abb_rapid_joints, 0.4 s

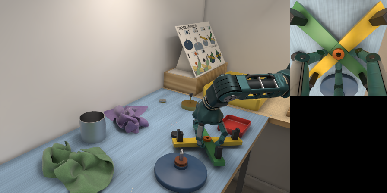R joints -48 12 80 -40 -86 -97, 386 232 28, 0 0 -100, -82 57 0, 44, tips 0 -39 152, 34 19 152, -12 7 152. Torso joints 829. Camera 166 890 487, 54 -74 -39, -81 -59 0
MoveAbsJ [-47.6,12.1,79.5,-39.6,-86.4,-97.1], vmax, fine, tool0;
g_MoveTo 44.5;
Set_thumb [0.0,-39.3,152.0];
Set_index [33.8,19.5,152.0];
Set_middle [-11.5,6.7,151.8];
Set_torso [829.1];

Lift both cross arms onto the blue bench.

MoveAbsJ [-47.5,12.4,76.7,-39.7,-84.4,-95.4], vmax, fine, tool0;
g_MoveTo 29.9;
Set_thumb [0.0,-22.4,147.2];
Set_index [9.8,7.5,144.0];
Set_middle [9.5,-4.4,137.8];
